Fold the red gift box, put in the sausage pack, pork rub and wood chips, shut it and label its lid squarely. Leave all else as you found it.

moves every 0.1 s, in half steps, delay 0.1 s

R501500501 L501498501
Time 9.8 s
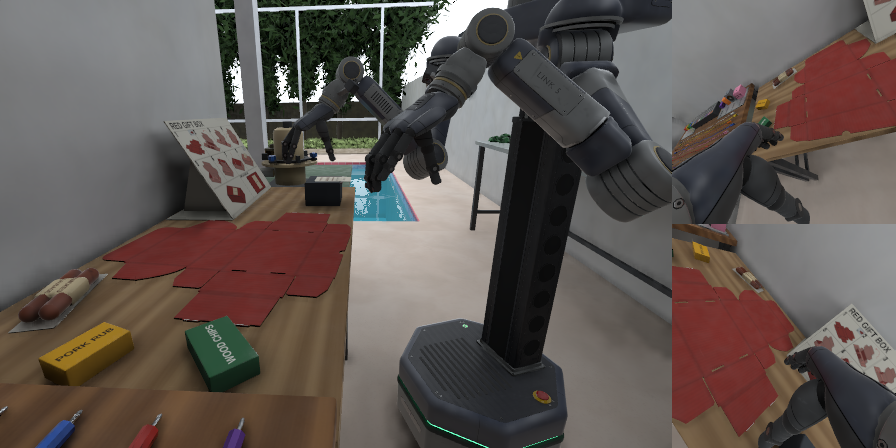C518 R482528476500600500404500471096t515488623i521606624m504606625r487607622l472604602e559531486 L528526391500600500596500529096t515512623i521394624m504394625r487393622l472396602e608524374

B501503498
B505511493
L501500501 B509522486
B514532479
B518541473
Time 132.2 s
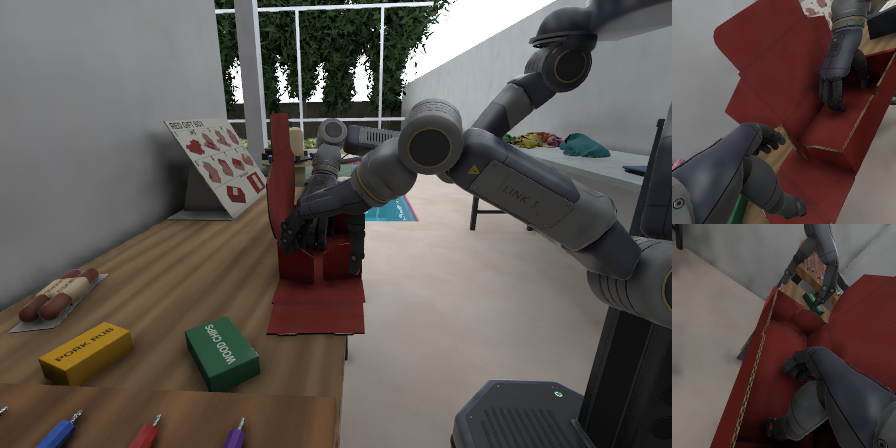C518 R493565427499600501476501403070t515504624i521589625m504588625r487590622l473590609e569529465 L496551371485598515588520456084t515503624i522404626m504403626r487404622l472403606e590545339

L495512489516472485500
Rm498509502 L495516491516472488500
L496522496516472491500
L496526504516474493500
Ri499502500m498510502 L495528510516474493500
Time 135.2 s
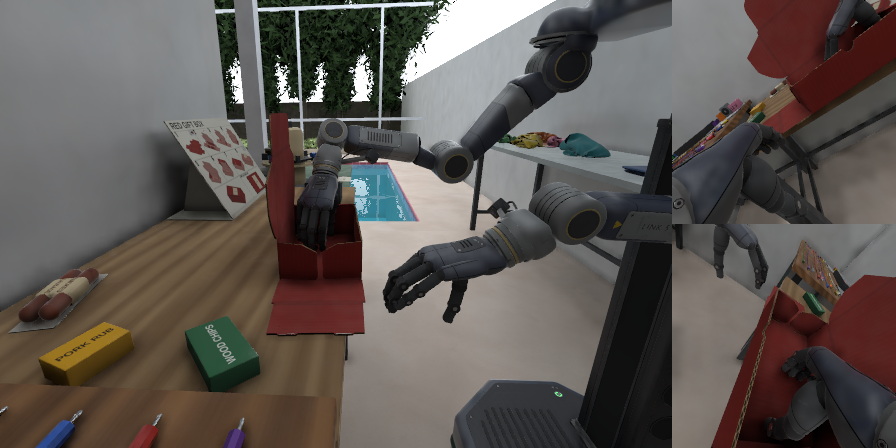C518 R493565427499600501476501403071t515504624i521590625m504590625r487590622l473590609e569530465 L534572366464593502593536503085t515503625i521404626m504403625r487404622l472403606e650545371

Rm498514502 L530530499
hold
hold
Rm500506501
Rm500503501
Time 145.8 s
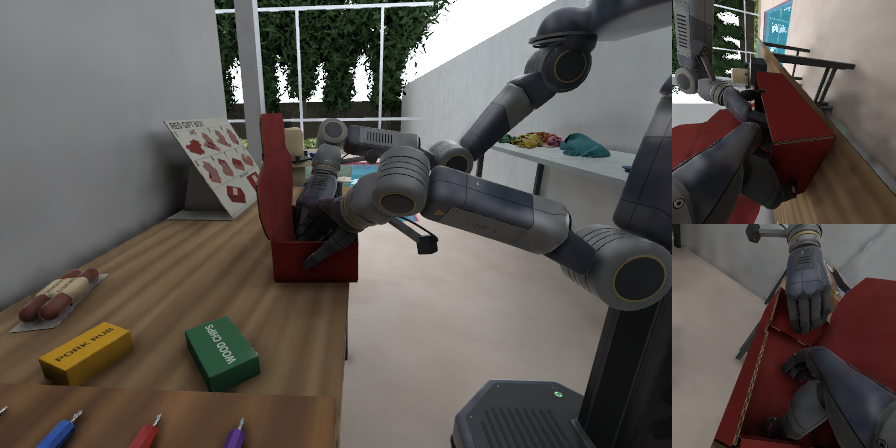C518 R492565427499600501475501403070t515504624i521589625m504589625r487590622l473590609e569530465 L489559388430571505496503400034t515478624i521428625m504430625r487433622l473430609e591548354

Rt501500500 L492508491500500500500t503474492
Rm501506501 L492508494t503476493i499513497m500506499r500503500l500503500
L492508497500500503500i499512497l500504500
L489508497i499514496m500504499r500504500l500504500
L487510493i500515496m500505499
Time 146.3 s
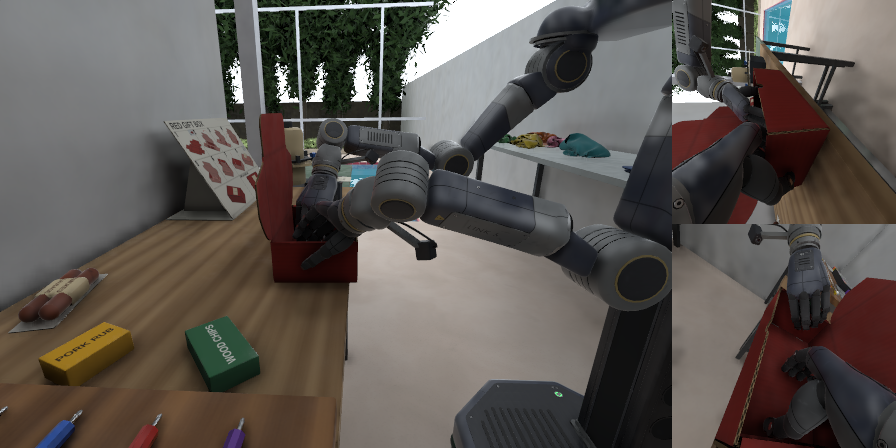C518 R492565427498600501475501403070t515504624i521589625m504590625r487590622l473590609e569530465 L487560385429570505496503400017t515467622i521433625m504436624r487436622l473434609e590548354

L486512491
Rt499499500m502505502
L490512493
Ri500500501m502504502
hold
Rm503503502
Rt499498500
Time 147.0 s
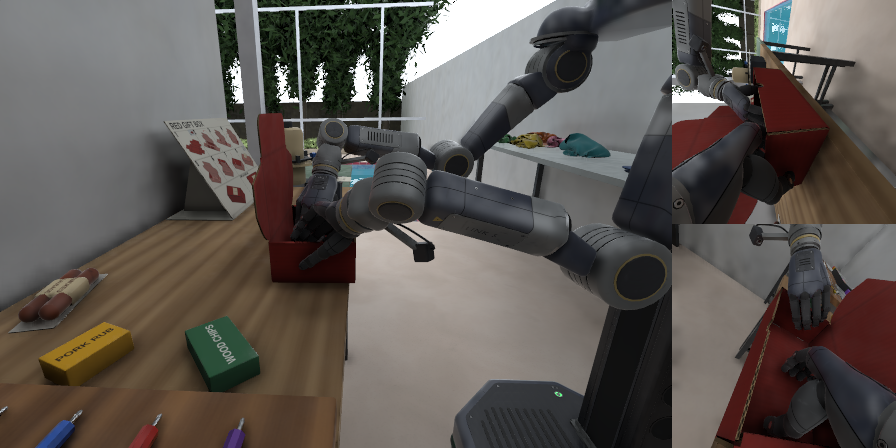C518 R492565427498600501475501403070t516505625i521589626m503591625r487590622l473590609e569530465 L487560385429570506495503400017t515466622i521433625m504436624r487437622l473435609e590548353

Rm503502502 Lt502484494i499516495m500506497
Rt498497500
Rt498498499
Ri499500499
Rm503502501 L492508494t503480493i499517495m501506498
L492504494t503479492i499518494m501507497
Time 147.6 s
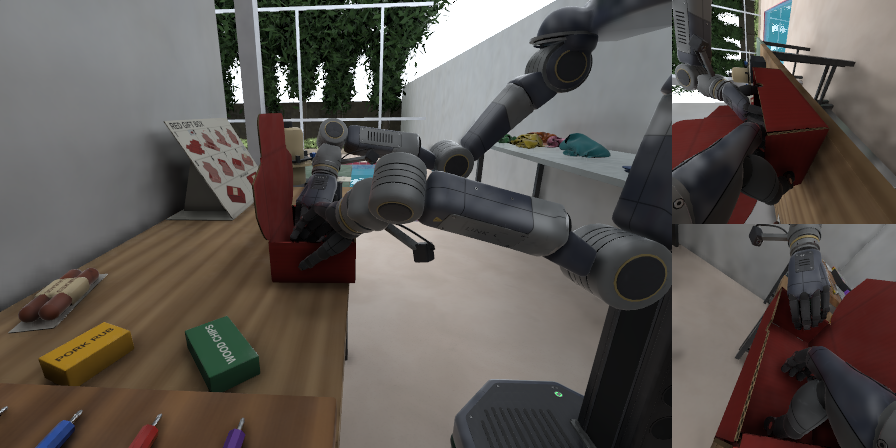C518 R492565427498600501475500403070t515505624i521589625m504590626r487590622l473590609e569530465 L487560385429570506495503400016t515466622i521433624m504437623r487437622l473435609e590548353

Rt499497499i500501500 L495498494
Rt499497500m503502502 L496494493
Rm503502502 L497494494499498501500t503478492i499520494m500510497r500501500l500502500
hold
Ri501500501m502502502 L496494496m500510496r500502500
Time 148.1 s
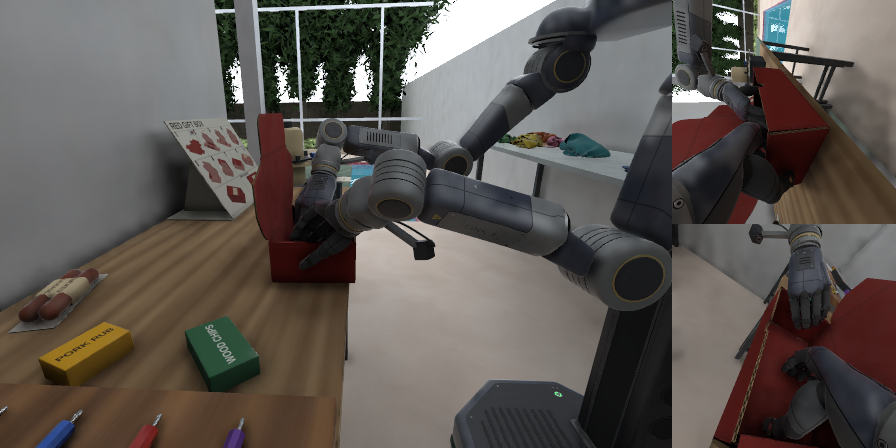C518 R492565427498600501475500403071t515504624i521589625m505590625r487590622l473590609e569530465 L487559385430571505496502400015t516465622i521434625m504437624r487438622l473436609e590548353

hold
Lt502476490i499521493m500511495r500502500l499502500
hold
hold
Ri501501500 Lt502477491i500514495m501509497r500502500l500502500
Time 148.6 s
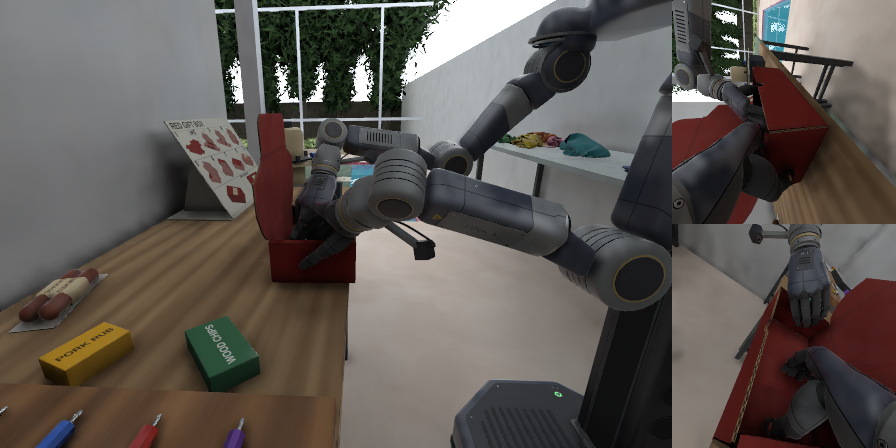C518 R492565427498600501475500403071t515503624i521589626m505590625r487590622l473590609e569530465 L486559384429571504496502400004t516461622i520443623m504442622r487440622l472439609e590548353

Rt499499500m501502502
L497496500t500481493i501510497r500503499l500502500
Rt499500500 L496506501t499487495i501507498m500506497r501505498
Ri500501499 L494518500t499491497i500505499m500505498
L494528500t498494498i500503499r500503499
Rm502502501 L493536498t499495499i500502499m500503499r500502499
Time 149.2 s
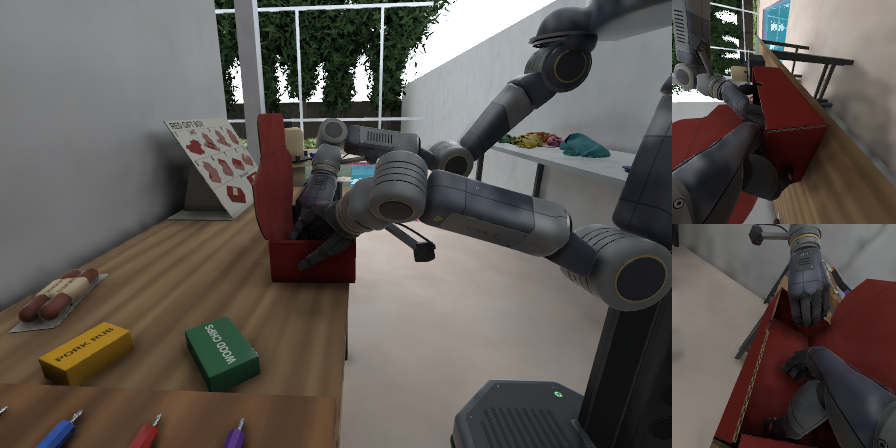C518 R492565427498600501475500403071t514504624i522590626m504590626r487590622l473590609e569530465 L486560384429570504496502400005t515462622i521443624m504442623r488442622l472441609e590548353

Ri500499500 L493538498500502497500t502496499i500501499r500501500
L494540497i499500500m500502500
Rt501499499m502501501 L494548497t504494498m500498502r500501500
L493554496t503493498i500501500m500499501l500501500
L493556496m500500501l500502500
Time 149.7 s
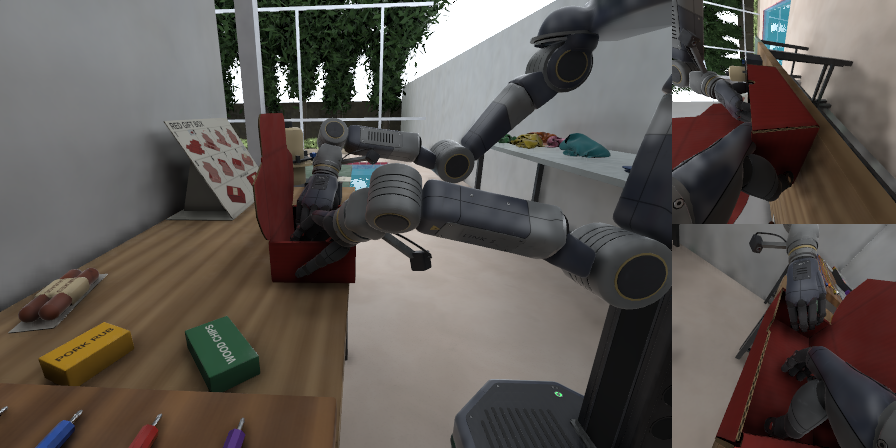C518 R493565427498600501475501403070t514505624i521589625m504591625r487590622l473590609e569529465 L486564385430571505496503400007t512465623i520443624m504443623r487443622l472441609e589547353

Rm502499501 L493554496498504504500
Rt501497500
Rm501498501
Rt501497501m501498502 Lt503494499
hold
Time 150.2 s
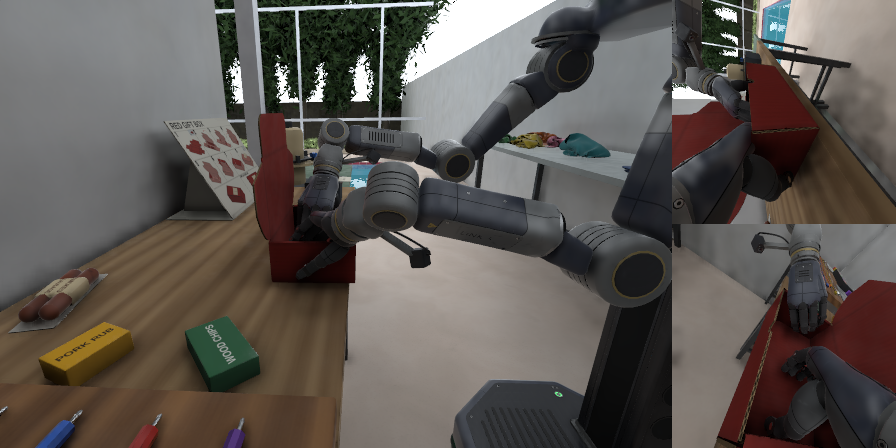C518 R493565427498600501475501403070t515505624i521589625m505591625r487590622l473590609e569530465 L486564385432573503497502400007t512465623i521443624m504443624r487443622l472443609e588547353

R501516501t501497500i499501500m501497502 L495548494t503492498r500502499
R500492500506500495500 L495536494t504485495i500504499m500502499
R497462500504502496500 L496522496t504483494i500505499
R494428500503504497500m500497500 L497508497t504483494i500506498m501503499
R497406503501508499500m499500499 L501496501l500501500
R507406513501516499500t499497499i501500500 L501494501503504509500t503484494i499508497m500504498
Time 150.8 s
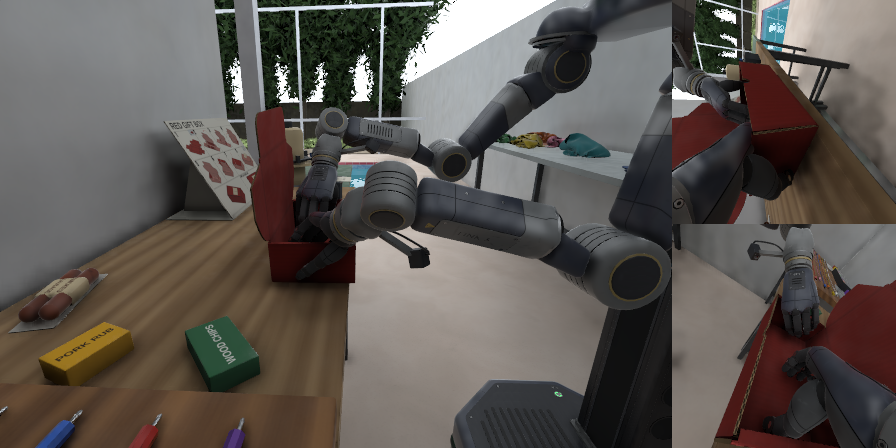C518 R493558426501600503474503404069t517505625i520590625m506588627r487590622l473590609e567528465 L485564384432573504496502400005t514463623i521443624m504443624r487443621l472443609e588547353

R519418526500524500500t498496499 L500494497i499511497m500505498
R530440538500532500500t498493499m499501499 L485498492t501487495i499513496m500506498
R533462541500534500500 L470500498
R530470549500536500500t498488499 L458502493500500503500
R531476550497536500500t500499500 L458500502t502486495i500507497m500504498
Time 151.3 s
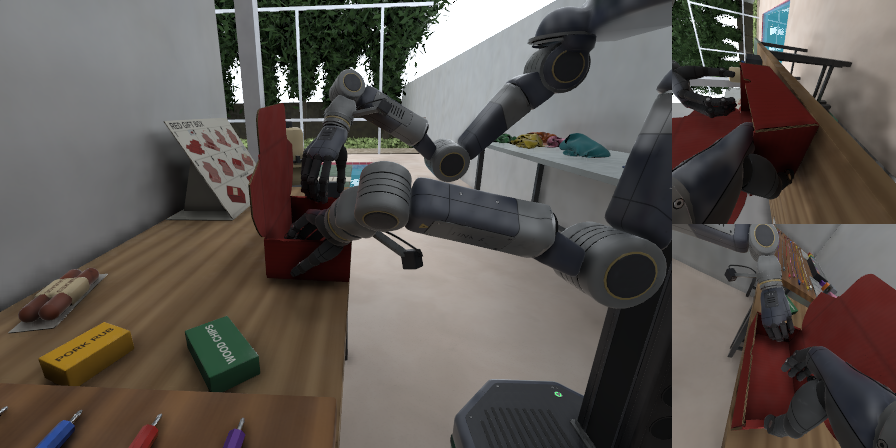C518 R497540433501600503452503412070t515504624i521590625m504589625r487590622l473590609e569529467 L482563385430571506494502400005t514462623i521443625m504443625r487443621l472444609e586546353

R528480562493534498500t500502500 L460500502500502503500t502484494i499508497
R526482571492534497500 L466500502
R526482580490534498500 L480500502i499508497
R523482583490532498500 Ll501501500
R525482584490532498500
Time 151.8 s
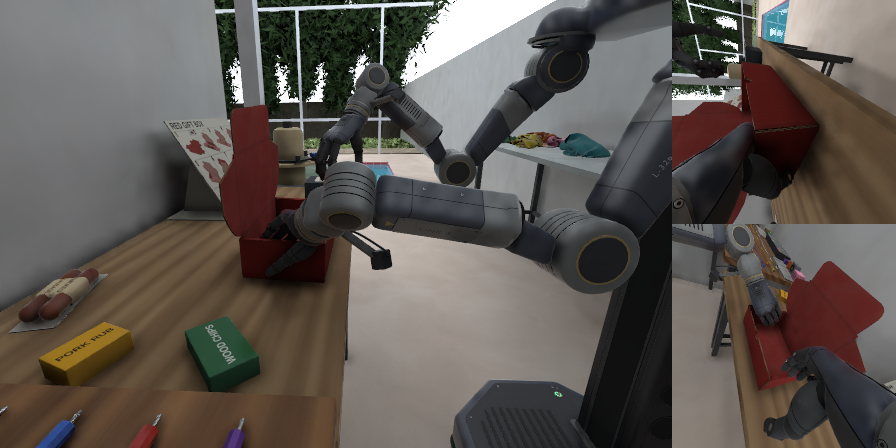C518 R505534450502600496426498433071t515504624i521590625m504589625r487590622l473590609e576535472 L472563385430571506493502400005t514462623i520443625m504443625r487443621l472444609e577541353

R523482583489532500500
R523484583489532500500
R523484583490534498500 L500500500501502501500
R526484583490534498500
R523484580490532498500
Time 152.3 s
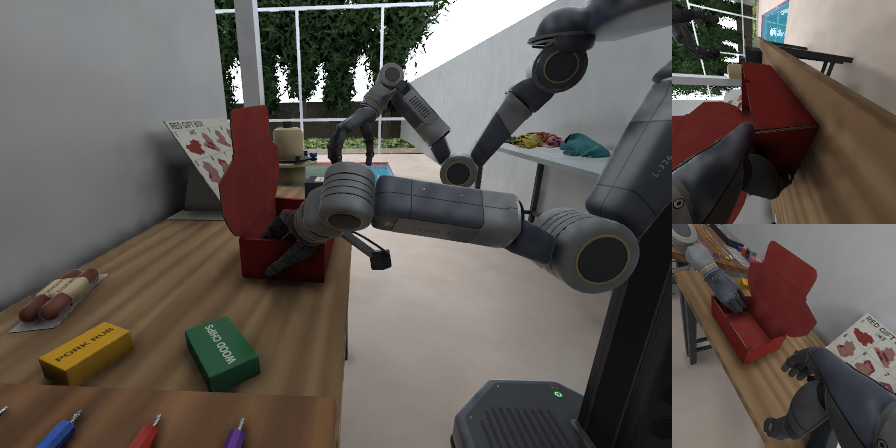C518 R511529473499599485409493460071t515504624i521590625m504589625r487590622l473590609e581538477 L472563385430571507492502400005t514462623i521443625m504443625r487443621l473444609e577541353

R521486568492526500500
R516488551494520500500
R509494527497512500500
hold
R501500499500500500500
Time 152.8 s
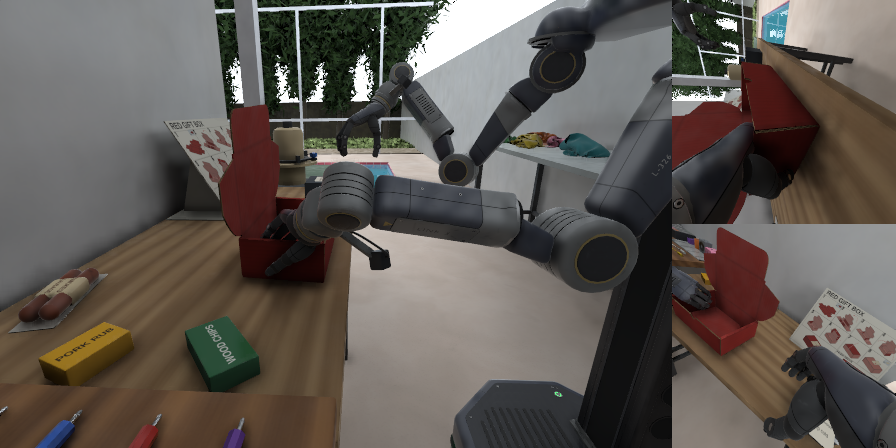C518 R515526489496597478402491481071t515504624i521590625m504589625r487590622l473590609e582538481 L472563385430571507492502400005t514462623i521443625m504443625r487443621l473444609e577541353

Lt501484494l499500500
hold
hold
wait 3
L501506499t501488496i500506498l501501500
L501510499t500491497i500504499m500503499
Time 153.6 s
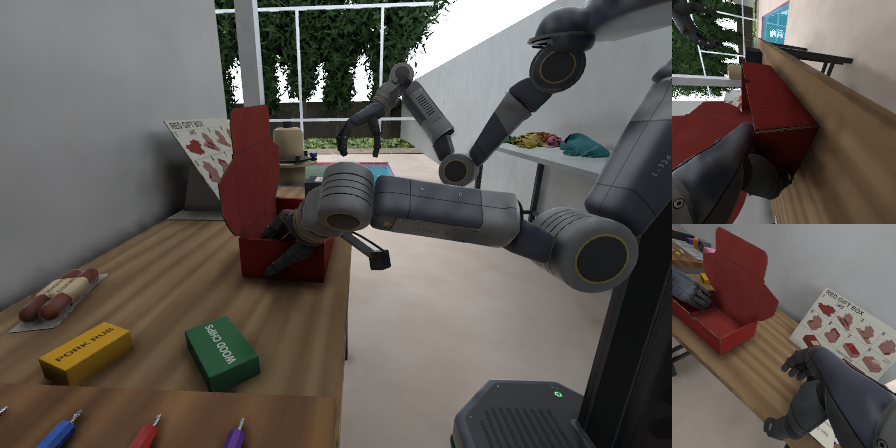C518 R515526489496597478402491481071t515504624i521590625m504589625r487590622l473590609e582538481 L472563385430571507492502400005t514462623i521443625m504443625r487443621l472444609e577541353

L501510499t500493498i500503499m500502499r501501500
R500500497 Lt500494498
Lt500495498i500502499
Lm500501499
Lt500497499i500501500m500501500
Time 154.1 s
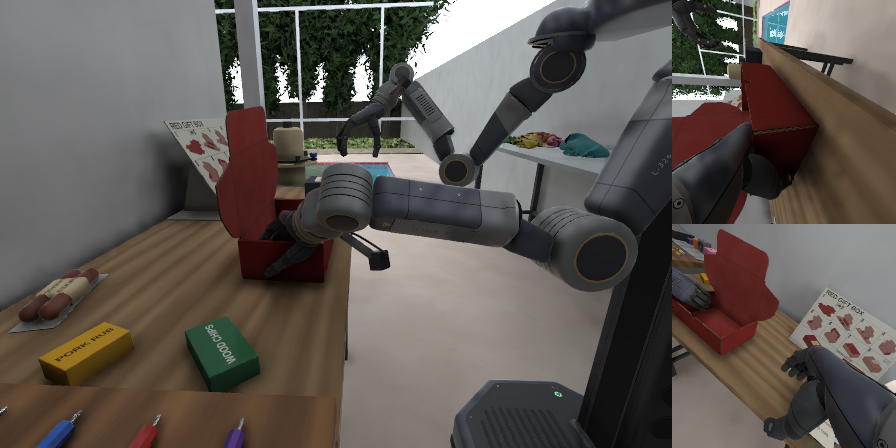C518 R515526489496597478402491481071t515504624i521590625m504589625r487590622l473590609e582538481 L472564385431572507492502400006t514463623i521442625m504443625r488443622l472444609e577541353

L503506500t500499500r500501500
L503504500t500501500i500499500m500499500r500499500l500499500
Lt500502500i500498500m500498500r500497500l500497500
L503500497t500503500i500496500m500496500r500496500l500496500
L504484499501500504500t500504500i500495500m500495500r500495500l500495500
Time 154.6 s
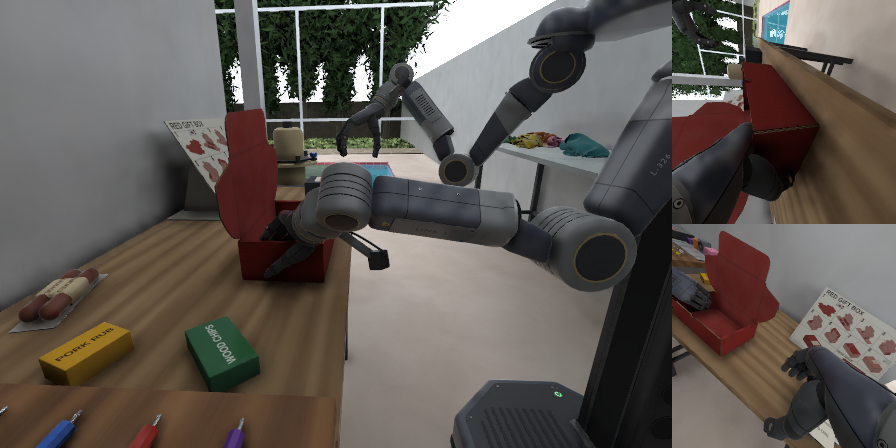C518 R515526489496597478402491481071t515504624i521590625m504589625r487590622l473590609e582538481 L472564386431572507492502400010t514466624i521441625m504441625r488441622l473442609e577541353

L506464500t500512500i500488500m500488500r500487500l500485500
L506440503500498500500t501519501i500481501m500481501r500482500l500478500
L506424503500494494500t501525501i500475501m500476501r500477500l498474499
R503498500 L507432499500486483500i500483500m500482500r500483500l500482499
L509448495499480476500r500489500
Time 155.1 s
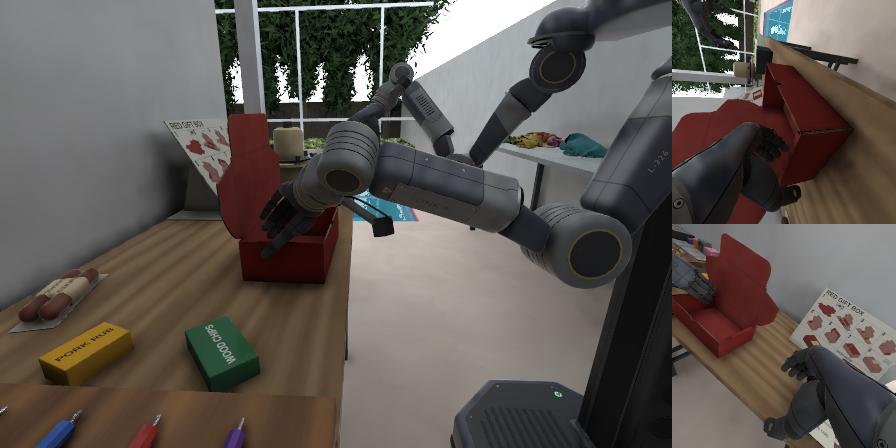C518 R515526488496597478402491481071t515504624i521590625m504589625r487590622l473590609e582538481 L473550386433574505496503400059t515490625i521415626m504416626r488417622l471414609e575539352

L509456495499476473500
L510456493502476473500i500499500l501499500
L514458489502476473500
L520464481504474475500
L531472468509474480500
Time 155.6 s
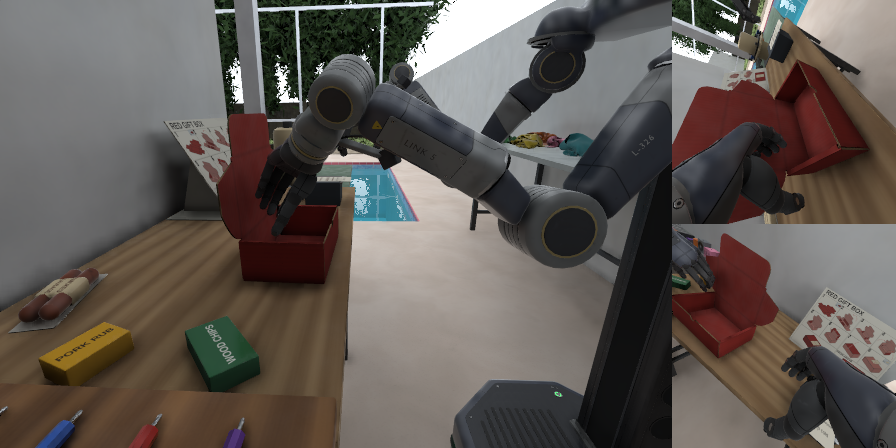C518 R515526489496597478402491481071t515504624i521590625m504589625r487590622l473590609e582538481 L477539383454588492519501402070t515496625i521411625m504410625r488410622l473409609e567533353

L541480456515472483500
L547486448516470485500
L550486445515470486500
L550486448515472486500
L548486446516472485500
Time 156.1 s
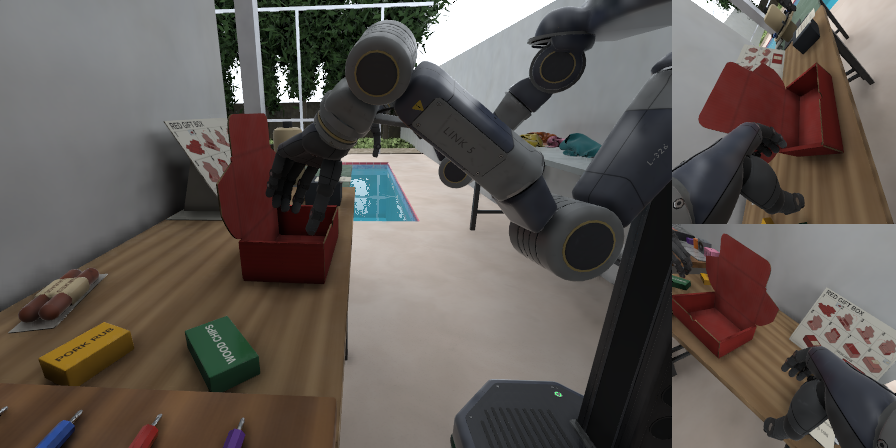C518 R515526489496597478402491481071t515504624i521590625m504589625r487590622l473590609e582538481 L489534370469595494545509411070t515496625i521411625m504410625r488410622l473410609e570536351

L548486446516470485500
L548486446515470486500
L548488446515470486500
L548488446516470488500
L548486446517472486500
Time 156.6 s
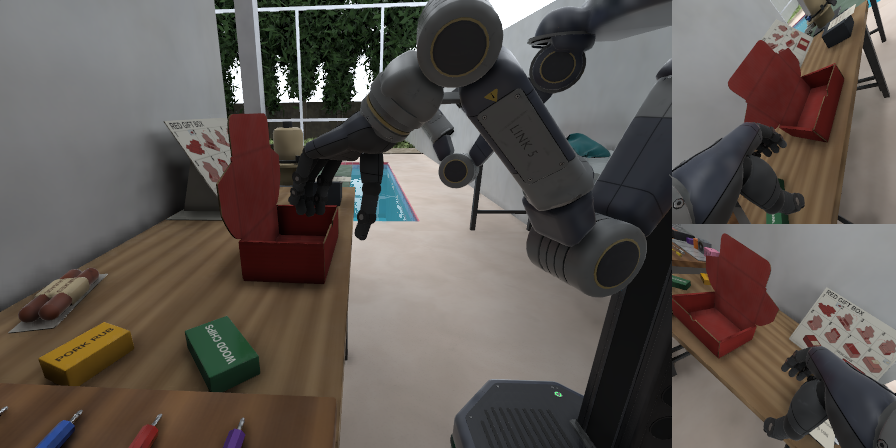C518 R515526489496597478402491481071t515504624i521590625m504589625r487590622l473590609e582538481 L502531356483598502570514430070t515496625i521411625m504410625r488410622l473410609e576539348

L548486446516472485500
L550488445515470486500
L550488445515470486500
L550486445515472486500
L548486446515472486500e511498465
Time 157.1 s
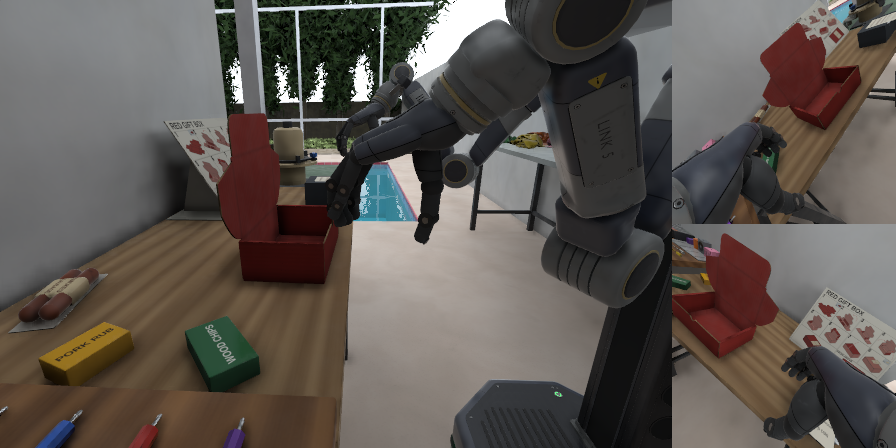C518 R515526488496597478402491481071t515504624i521590625m504589625r487590622l473590609e582538481 L516528341493599514588513454070t515496625i521411625m504410625r488410622l473410609e579541345

L541488456513476488500e524500447
L534492466510482490500e528500448
L519496479506490495500e518500469
L506498495
hold
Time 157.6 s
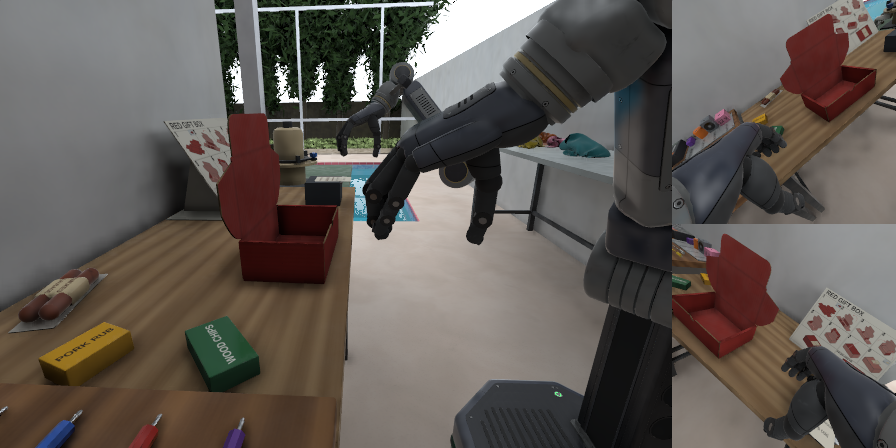C518 R515526488496597478402491481071t515504624i521590625m504589625r487590622l473590609e582538481 L524526332498597522595508471070t515496625i521411625m504410625r488410622l473410609e584541335

hold
hold
hold
L504498499
L506498500
hold
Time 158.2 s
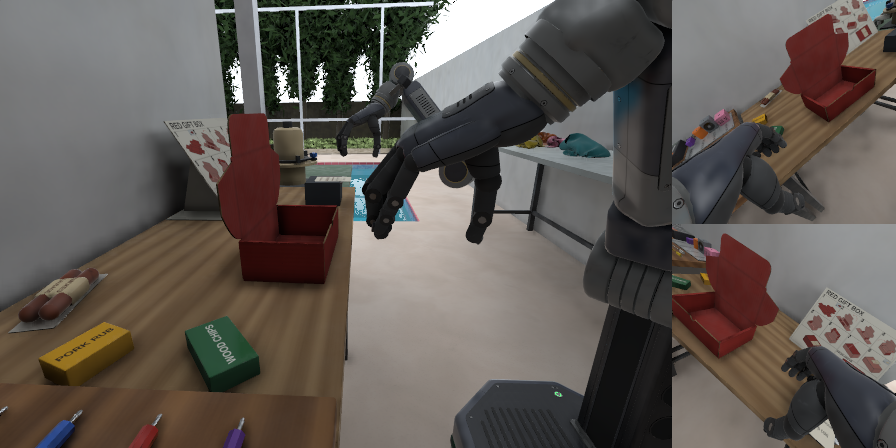C518 R515526488496597478402491481071t515504624i521590625m504589625r487590622l473590609e582538481 L524526332498598522595508471070t515496625i521411625m504410625r488410622l473410609e584541335

L503498500
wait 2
B503502497
B509509489
B517519478
B525528467
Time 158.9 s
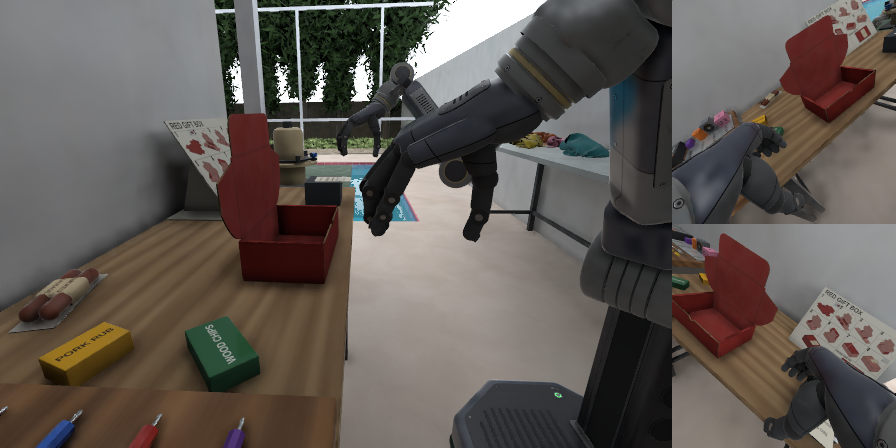C518 R515526489495597478402491483071t515504624i521590625m504589625r487590622l473590609e581538481 L522525333498598522595509469070t515496625i521411625m504410625r488410622l473410609e581541334

B533535457
B538540450
B542544446
B543545444
B542544445
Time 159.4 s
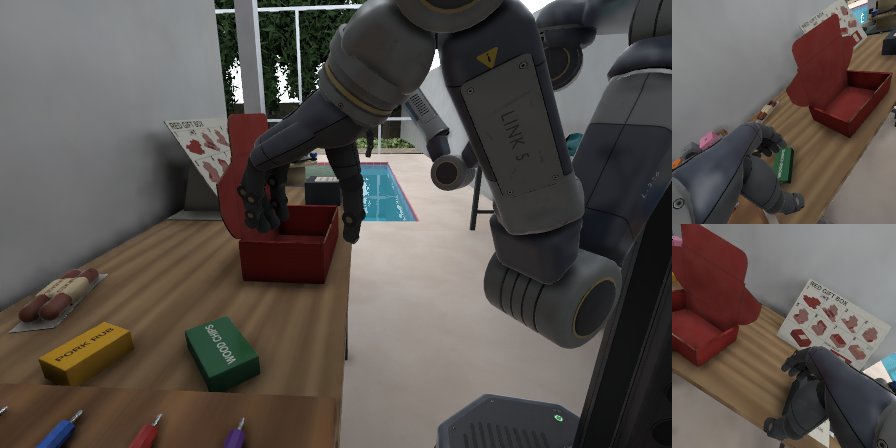C518 R509526491492597479400491499071t515504624i521590625m504589625r487590622l473590609e574538472 L490526336502598522588508454070t515496625i521411625m504410625r488410622l473410609e549541327

B539541449
B535536455
B528530463
B520522473
B512513484
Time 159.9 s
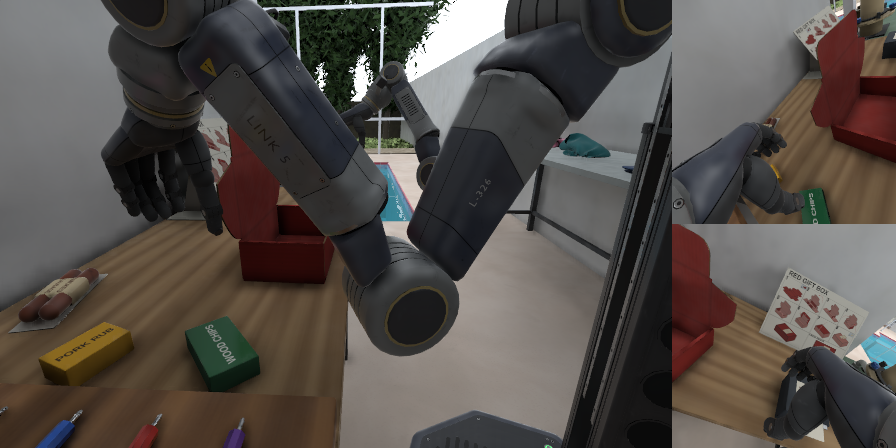C518 R504526494488597481402492517071t515504624i521590625m504589625r487590622l473590609e565538464 L457526345507597521579508439070t515496625i521411625m504410625r488410622l473410609e514541326

hold
hold
hold
hold
hold
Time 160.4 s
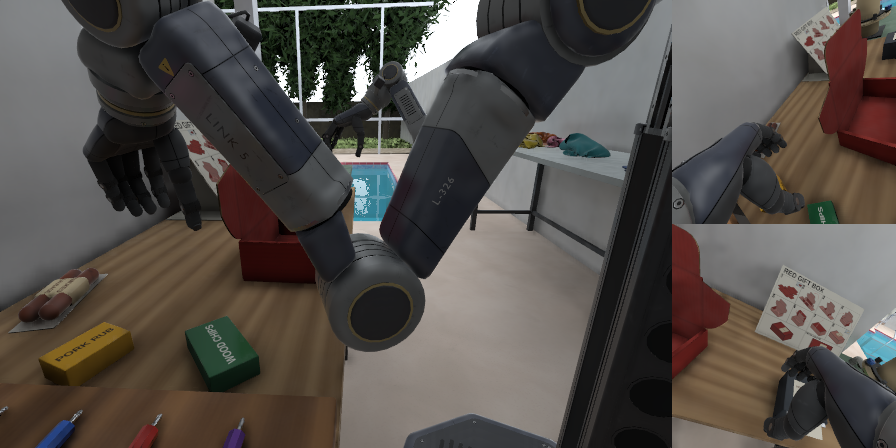C518 R504526495487597481402491520071t515504624i521590625m504589625r487590622l473590609e563538463 L453525347507598521577508436070t515496625i521411625m504410625r488410622l473410609e508541327

hold
hold
hold
hold
L482518484496494501500t500504500i500496500m500496500r500496500l499495498e509504483
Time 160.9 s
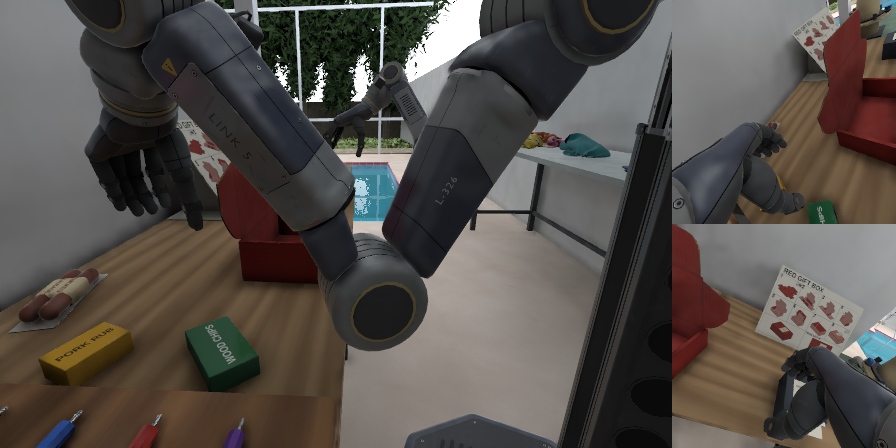C518 R504526495488597481402491520071t515504624i521590625m504589625r487590622l473590609e563538463 L453525347507598521577508436070t515496625i521411625m504410625r488410622l473410609e509541327

L460536472491488503500e515506478
L444550467489484503500
L434558471487480504500
L427558470486478505500
L426556471484480504500
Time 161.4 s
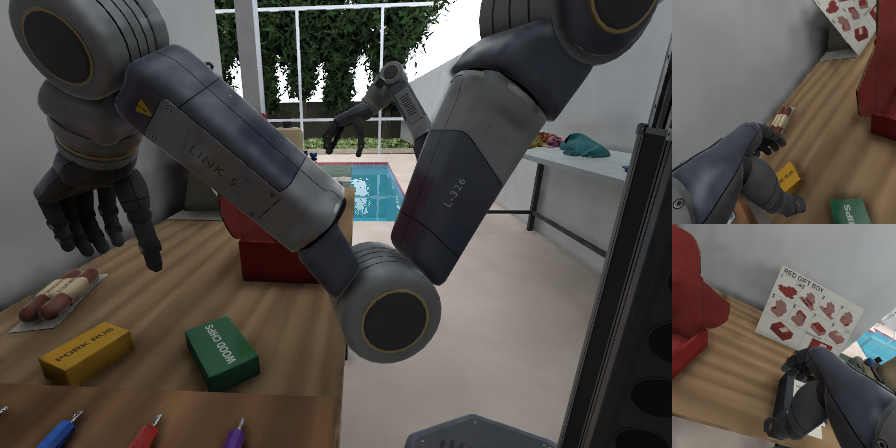C518 R504526495488597481402491520071t515504624i521590625m504589625r487590622l473590609e563538463 L439537341503599512585504447078t515500625i521407625m504407625r488406622l473407608e511542324

L438568476486480502500
L459580483486480502500
L480576491489486503500
L494560497494492503500
L501536499499496501500
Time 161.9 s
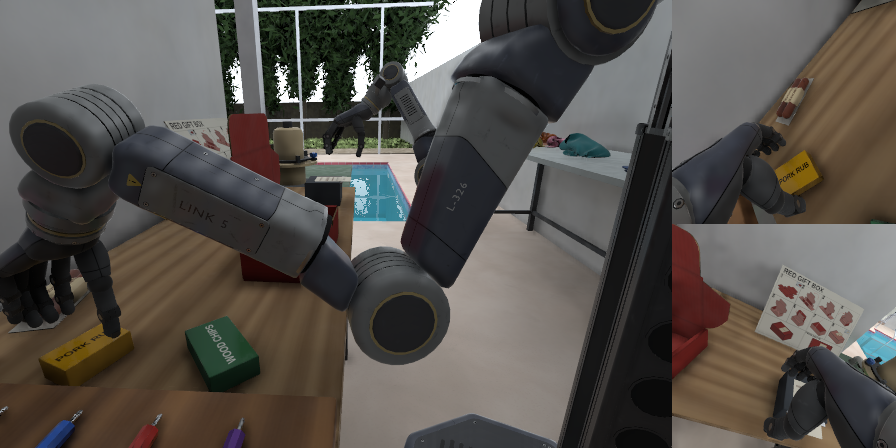C518 R504526495488597481402491520071t515504624i521590625m504589625r487590622l473590609e563538463 L427556336500600501592500461078t515500625i521407625m504407625r488406622l473407608e514544325

L501512499
hold
hold
L500520497t500493500i500508500m500508500r500507499l500509501
L499540496t500490500i500512500m500512500r500510499l500513501
